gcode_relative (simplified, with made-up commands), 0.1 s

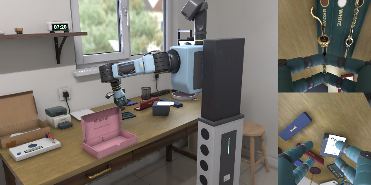R 423 -181 241, 17 14 -97, -86 50 -8, 39, tips 19 -28 131, 19 27 131, -19 28 131, -19 -28 131. L 526 229 81, 0 -25 -97, 100 1 0, 0, tips 19 6 108, 19 -7 108, -19 -7 109, -19 7 109. Base. Camera -914 927 584, 84 -48 -25, -51 -86 -3

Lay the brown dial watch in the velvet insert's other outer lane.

T1 G91 G1 X0.0 Y0.0 Z0.0 A0.0 B0.0 C0.0 S39.8
T2 G91 G1 X-0.2 Y-5.7 Z-3.8
